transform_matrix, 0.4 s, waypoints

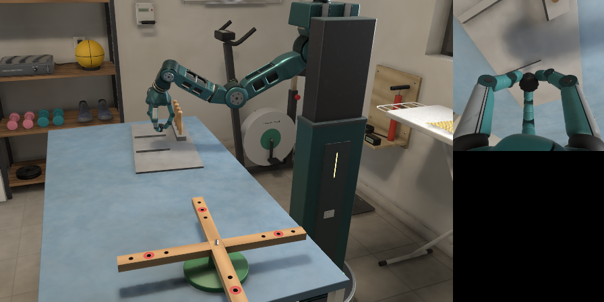R 211 573 109, 0 0 -100, -86 -51 0, 28, tips 0 -21 152, 19 11 152, -21 12 152. Base. Camera -1323 877 673, 86 -33 -40, -35 -94 2
matrix: 0.506 -0.863 0.002 0.211 -0.863 -0.506 0.003 0.573 -0.002 -0.003 -1.000 0.109; gripper: 0.028; thumb: 0.000 -0.021 0.152; index: 0.019 0.011 0.152; middle: -0.021 0.012 0.152
base: 0.000 0.000 0.000

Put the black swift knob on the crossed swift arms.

matrix: 0.707 -0.707 0.000 0.199 -0.707 -0.707 0.002 0.574 -0.002 -0.001 -1.000 0.132; gripper: 0.013; thumb: 0.000 -0.008 0.146; index: 0.002 0.001 0.144; middle: -0.004 0.002 0.144
